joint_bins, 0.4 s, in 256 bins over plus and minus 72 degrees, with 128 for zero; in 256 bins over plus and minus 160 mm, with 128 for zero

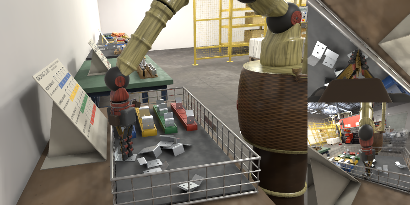R joints -37 56 18 65 0 41 -32, 603 432 36, -1 -1 -100, 93 -37 0, 0. Torso joints 289. Base. Camera 264 1210 500, 26 -91 -31, -97 -25 -6

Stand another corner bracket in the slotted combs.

129 127 129 129 129 126 130 0 128 128 128 128
